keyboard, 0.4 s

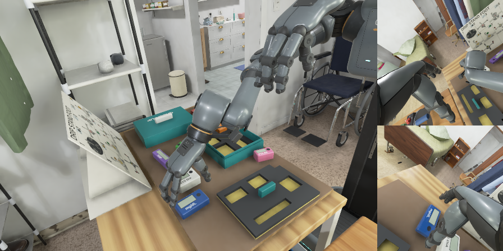R -53 430 412, 0 100 -1, -84 -1 -55, 96, tips 17 -13 122, 29 106 124, 6 107 125, -13 40 66. L 165 143 398, 0 100 0, 86 0 51, 96, tips 17 13 122, 29 -106 123, 6 -107 125, -18 -107 121. Camera 1330, -6 50 86, 99 13 0

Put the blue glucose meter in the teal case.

R> f8 s2
